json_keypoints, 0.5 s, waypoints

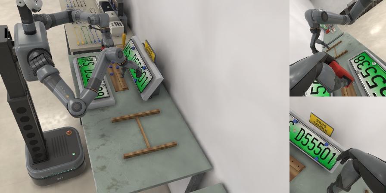R 561 -250 266, 1 9 -100, 100 1 1, 80, tips 17 -2 124, 28 95 125, 6 95 125, -17 95 121. L 475 -15 279, -2 0 -100, -9 100 0, 34, tips 26 -19 124, 26 -72 125, 6 -68 124, -14 -43 57. Base. Camera 129 -1348 1209, 33 65 -69, 92 -37 9
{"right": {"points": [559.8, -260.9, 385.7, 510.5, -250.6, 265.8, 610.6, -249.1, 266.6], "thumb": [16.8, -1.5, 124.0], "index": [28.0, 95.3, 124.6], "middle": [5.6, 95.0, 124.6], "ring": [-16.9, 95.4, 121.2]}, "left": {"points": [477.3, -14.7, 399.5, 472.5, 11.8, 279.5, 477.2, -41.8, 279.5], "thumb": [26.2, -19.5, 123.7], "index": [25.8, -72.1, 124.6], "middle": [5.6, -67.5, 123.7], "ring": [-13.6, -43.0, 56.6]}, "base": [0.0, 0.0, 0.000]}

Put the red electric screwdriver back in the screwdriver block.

{"right": {"points": [559.4, -261.0, 385.8, 509.9, -250.8, 265.9, 610.5, -249.4, 266.7], "thumb": [16.8, -1.6, 123.6], "index": [27.9, 95.4, 124.5], "middle": [5.6, 95.1, 124.6], "ring": [-16.5, 95.3, 121.2]}, "left": {"points": [576.0, 155.9, 411.9, 561.8, 170.1, 292.0, 586.9, 140.6, 291.8], "thumb": [28.5, -73.6, 96.6], "index": [23.8, -43.1, 113.8], "middle": [5.6, -42.8, 111.3], "ring": [-13.5, -43.0, 56.7]}}
